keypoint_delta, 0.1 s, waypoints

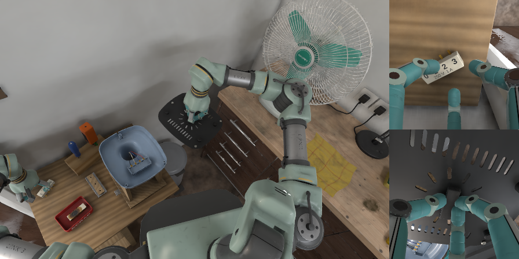R 91 718 524, -1 100 -1, 60 0 -80, 8, tips 0 -20 145, 8 5 146, 0 6 141. L -523 1007 303, 1 100 0, -36 0 -93, 44, tips 0 30 147, 26 -15 146, -26 -15 146. Base. Camera 1066, 11 83 54, 99 -13 0

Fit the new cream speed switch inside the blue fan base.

R500499500495501507506501492t500525485i468486473m517484482 L502537499497501497501501505t500501500i501499500m499499500 B500500500
